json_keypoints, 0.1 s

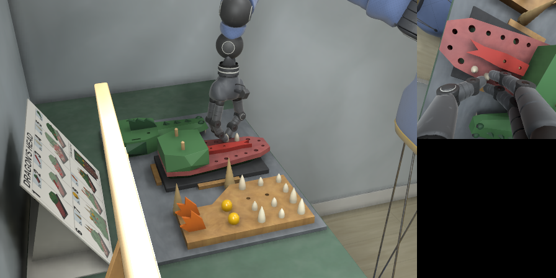R 664 -219 86, 8 10 -99, 88 45 11, 0, tips 0 -12 176, 15 13 178, -15 4 175. Base. Camera 870 1090 809, -10 -87 -49, -99 13 -3
{"arm": {"points": [655.0, -230.9, 205.2, 655.4, -223.4, 85.0, 673.1, -214.4, 87.3], "thumb": [0.0, -11.7, 175.6], "index": [15.2, 13.4, 178.4], "middle": [-15.2, 4.1, 175.4]}, "base": [0.0, 0.0, 0.000]}

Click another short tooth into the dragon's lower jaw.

{"arm": {"points": [655.0, -231.2, 198.1, 655.3, -223.8, 77.9, 673.0, -214.7, 80.1], "thumb": [0.0, -5.5, 172.8], "index": [15.2, 2.7, 174.6], "middle": [-15.2, 4.1, 175.0]}, "base": [0.1, 0.0, 0.000]}
